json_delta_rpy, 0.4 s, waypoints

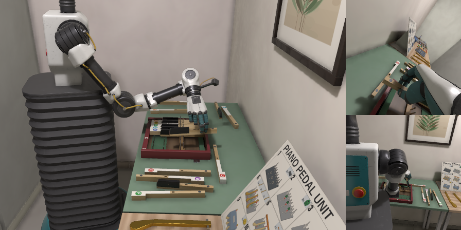R 501 -379 108, 9 -18 -98, -14 -98 17, 8, tips 15 36 124, 24 59 125, 6 59 125, -10 42 56, -22 42 51. Base. Camera 124 -1401 665, 22 88 -42, 97 -23 2

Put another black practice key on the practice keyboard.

{"arm": {"position": {"x": 0.5, "y": 1.2, "z": 0.4}, "rotation": {"roll": 0.0, "pitch": 0.1, "yaw": 0.0}, "grip": 0.00, "thumb": {"thumb_x": 1.3, "thumb_y": 12.1, "thumb_z": -4.2}, "index": {"index_x": -1.0, "index_y": -5.3, "index_z": -1.8}, "middle": {"middle_x": -0.4, "middle_y": -5.0, "middle_z": -2.0}, "ring": {"ring_x": -0.2, "ring_y": 0.2, "ring_z": -0.3}, "little": {"little_x": 0.4, "little_y": 0.0, "little_z": -0.1}}, "base": {"forward": 13.9, "left": 60.4, "turn_left": -8.2}}
